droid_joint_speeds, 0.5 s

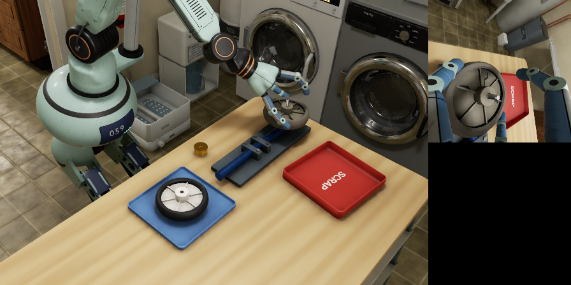R joints -10 12 116 120 22 -77, 565 191 121, 68 47 -56, 72 -56 41, 111, tips 0 -72 147, 34 20 146, -67 44 147. Torso joints 158. Camera 1061 -766 861, -48 59 -65, 77 64 3

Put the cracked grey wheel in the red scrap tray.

[0.00, -0.08, -0.03, -0.26, -0.05, 0.28, 0.33, 0.000, -0.005, 0.000, 0.007, 0.002, 0.002, -0.010, -0.005, -0.001, 0.000]
